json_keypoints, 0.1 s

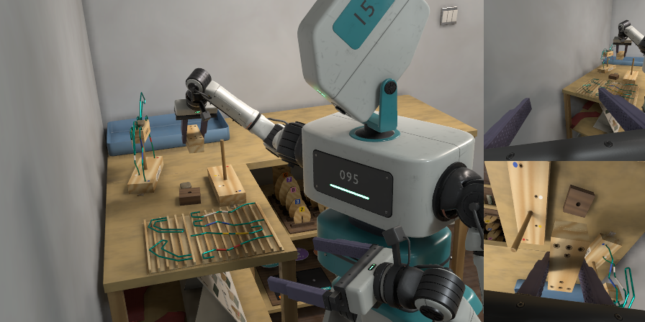R -17 -805 1029, -17 -50 -85, 90 -43 7, 48. L 349 54 1089, 16 -98 -15, -98 -17 8, 128. Base. Camera 953 680 1639, -57 -73 -37, -77 64 -7
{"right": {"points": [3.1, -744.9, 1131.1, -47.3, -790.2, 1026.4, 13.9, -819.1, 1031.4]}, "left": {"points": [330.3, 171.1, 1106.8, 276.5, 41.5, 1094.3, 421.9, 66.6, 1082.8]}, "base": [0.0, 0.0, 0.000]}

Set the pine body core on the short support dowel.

{"right": {"points": [-36.2, -737.1, 1150.2, -83.6, -782.5, 1045.7, -31.9, -807.8, 1049.2]}, "left": {"points": [330.3, 171.3, 1106.8, 276.5, 41.6, 1094.3, 421.9, 66.8, 1082.8]}, "base": [-0.2, 0.0, 0.000]}
